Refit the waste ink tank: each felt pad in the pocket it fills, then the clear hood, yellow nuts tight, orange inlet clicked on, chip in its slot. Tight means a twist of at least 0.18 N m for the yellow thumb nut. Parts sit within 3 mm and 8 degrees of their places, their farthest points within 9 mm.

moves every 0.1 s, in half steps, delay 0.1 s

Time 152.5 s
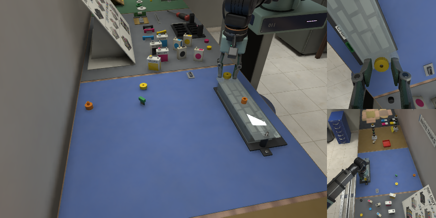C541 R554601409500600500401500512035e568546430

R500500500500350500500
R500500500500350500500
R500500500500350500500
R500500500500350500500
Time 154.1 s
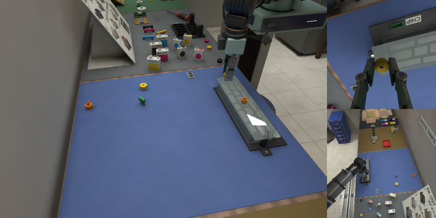C541 R554601409500600500485500401026e568546429

R498500501500650500500
R500500503501652502500
R500500503501652502500
R500500503501652502500
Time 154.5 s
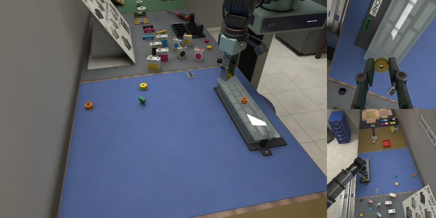C541 R554601408500600500418500443026e568546429

R500500503500652500500
R500500503500652500500
R500500503500652500500
R500500503502650499500
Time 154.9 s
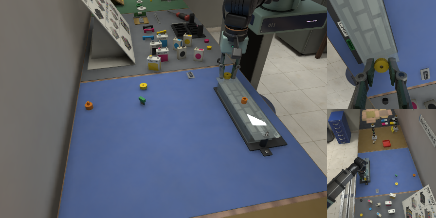C541 R554601408500600500402500522026e568546429

R500500503502650499500
R500500503502652499500
R503500503500652500500
R503500503500652500500
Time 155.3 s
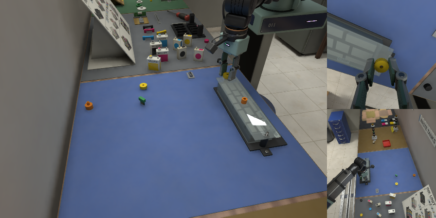C541 R554601408500600500450500586026e568546429

R501500502500650500500
R501500502500650500500
R501500502500652500500
R501498502500652500500
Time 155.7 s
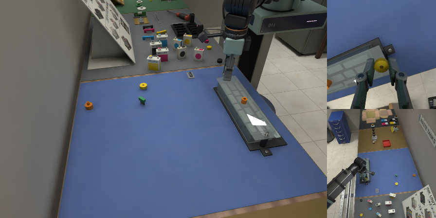C541 R554601409500600500529500596026e568546429

R501498502500650500500
R501498502500650500500
R501498502500650500500
R501498502500650500500
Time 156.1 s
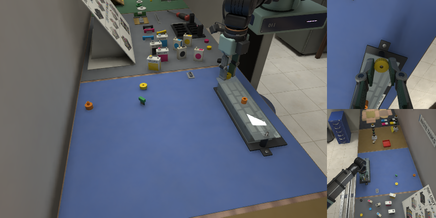C541 R554601409500600500590500543026e568546429

R500498500500642500500
R500498500500604500500
R500498500500560500500
hold
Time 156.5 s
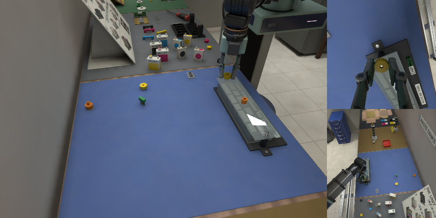C541 R554601409500600500597500475026e568546429

hold
hold
hold
R500498500500456500510
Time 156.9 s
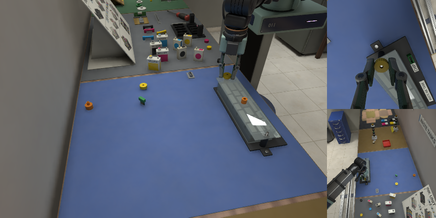C541 R554601409500600500595500469026e568546429

R500498500500412500509
R500498500500376500500
R500498500500362500500
R500500500500358500500
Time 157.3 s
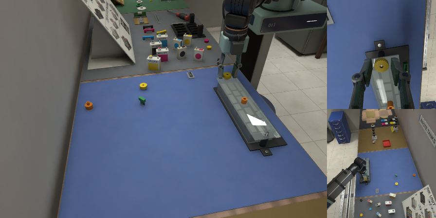C541 R554601409500600500599500513035e568546429

R500500500500356500500
R500500500500354500500
R500502500500354500500
R500500500500354500500
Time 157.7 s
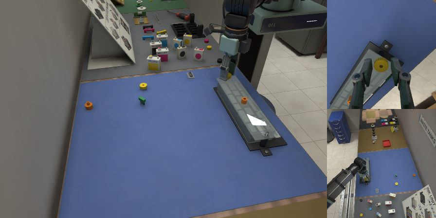C541 R554601409500600500560500580035e568546429

R500500500500354500500
R500500500500354500500
R500500500500354500500
R500500500500354500500
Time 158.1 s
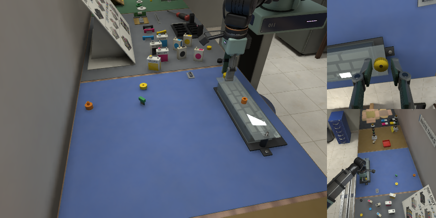C541 R554601409500600500484500599035e568546429

R500500500500354500500
R500500500500354500500
R500500500502354499500
R500500500502354499500
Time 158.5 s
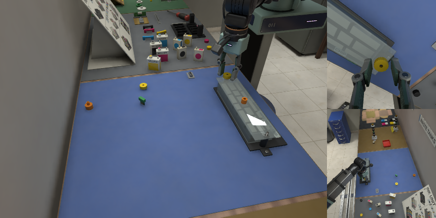C541 R554601409500600500418500558035e568546430

R500500500500354500500
R500500500500354500500
R500500500500356500500
R500500500500356500500
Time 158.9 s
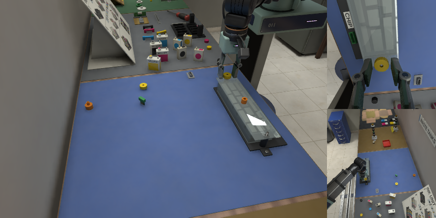C541 R554601409500600500402500481035e568546429

R500500500500354500500
R500500500500354500500
R500500500500368500483
R500500500500444500500
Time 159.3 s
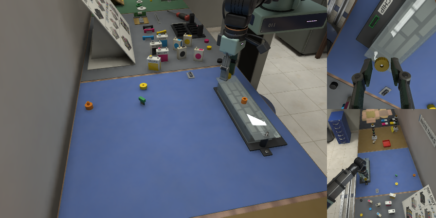C541 R554601409500600500444500417035e568546429

R500500500500530500500
R501500502500598500500
R501500502500630500500
R501500502500640500500
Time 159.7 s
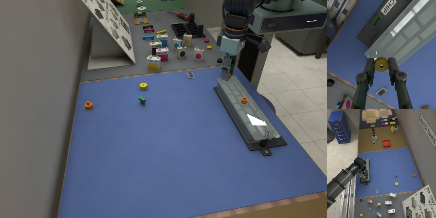C541 R554601409500600500435500424025e568546429

R501500502500644500490
R501500502500646500500
R501500502500646500500
R500500500500646500500
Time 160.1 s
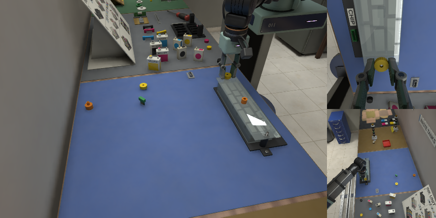C541 R554601409500600500400500492025e568546429

R500500500500646500500
R500500500500646500500
R500500500500648500500
R500500500500648500500
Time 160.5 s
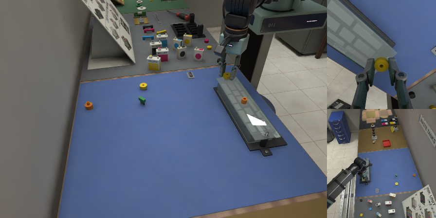C541 R554601409500600500425500566025e568546429

R500500500500644500500
R498500501500624500500
R498500501500602500500
R498500501500584500500
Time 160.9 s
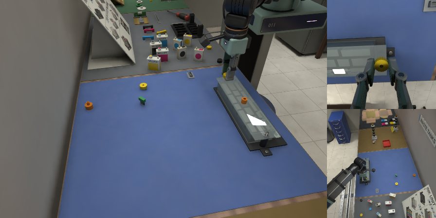C541 R554601409500600500490500600025e568546429

R498500501500576500500
R500500503500574500500
R500500503500574500500
R500500503500574500500
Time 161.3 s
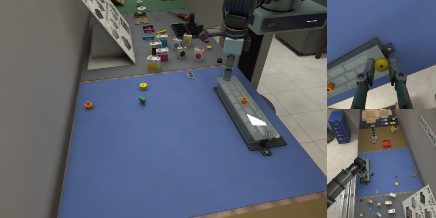C541 R554601409500600500532500595025e568546429

R500500503500570500500
R500500500500488500500
hold
hold
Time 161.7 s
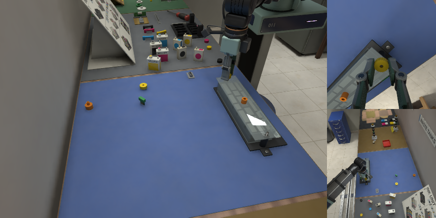C541 R554601409500600500551500586025e568546429

hold
hold
R500500500500512500500
R500500500500528500500
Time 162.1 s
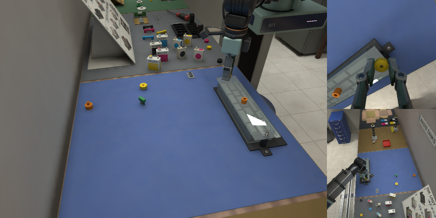C541 R554601409500600500542500591025e568546429

R500500500500542500500
R500500500500544500500
R500500500500534500500
hold
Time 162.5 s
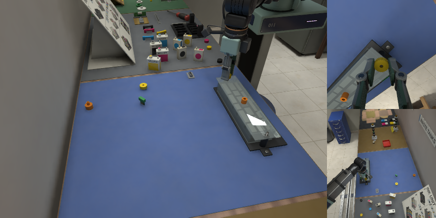C541 R554601409500600500558500581025e568546429

hold
R500500500500506500500
hold
hold
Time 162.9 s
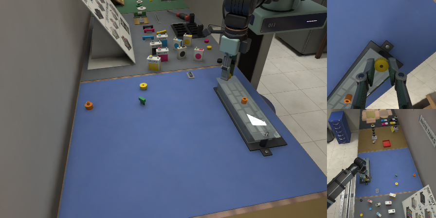C541 R554601409500600500562500578025e568546429

R500500500500514500500
R500500500500524500500
R500500500500524500500
hold
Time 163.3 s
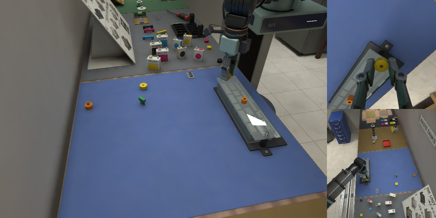C541 R554601409500600500567500574025e568546429

hold
hold
hold
R500498500500504500511
hold
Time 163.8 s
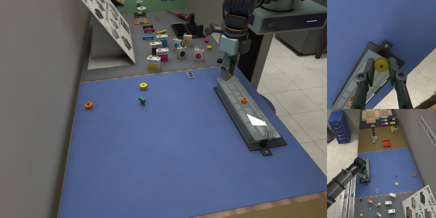C541 R554601409500600500570500571025e568546429

R500496500
R498494501
R487480500
R470468502500496500508
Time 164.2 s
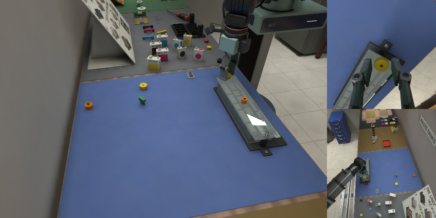C541 R554600409500600500571500570036e568546429

R430466501500476500500
R393474504500450500500
R365486505500418500500
R353494506500392500500
